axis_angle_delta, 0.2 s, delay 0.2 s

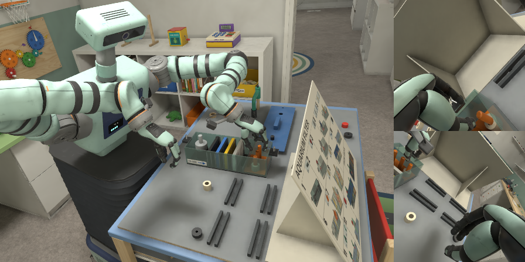R 460 -133 920, 0 0 -100, 100 0 0, 17, tips 12 24 105, 20 54 105, 5 55 106. L 612 93 857, 15 6 -99, -97 -17 -15, 15, tips 13 -20 104, 12 -59 105, 5 -36 57. Base. Camera 886 -554 1364, -52 68 -52, 83 55 -11

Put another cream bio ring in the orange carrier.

right position: 0.0 0.1 0.0; gripper: 1.7; thumb: 0.0 0.1 0.0; middle: 0.0 -0.1 0.0
left position: 4.3 9.0 2.7; rotation: 0.01 -0.82 0.57 1.7; gripper: 1.7; thumb: 0.0 0.0 0.0; index: 0.0 0.0 0.0; middle: 0.0 0.0 0.5
base: 0.0 0.0 0.0
